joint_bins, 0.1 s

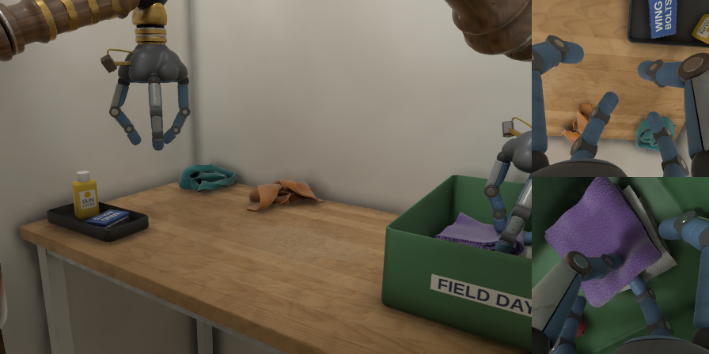R joints 37 29 -16 51 23 -84 67, 657 -469 65, 2 28 -96, -5 -96 -28, 20, tips 0 -13 179, 72 0 179, 0 27 181, -90 0 179. L joints -52 -8 39 115 6 -109 -30, 478 179 198, 0 0 -100, -71 70 0, 40, tips 0 42 179, 70 0 179, 0 -17 179, -69 0 179. Torso joints 657. Base. Camera -181 -481 339, 83 50 -25, 52 -86 0

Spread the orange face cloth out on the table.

128 128 128 128 128 128 128 31 128 128 128 128 128 128 128 129 128 128 128 128 128 128 128 128 128 128 128 52 128 128 128 128 128 128 128 128 128 128 128 128 128 128 128 128
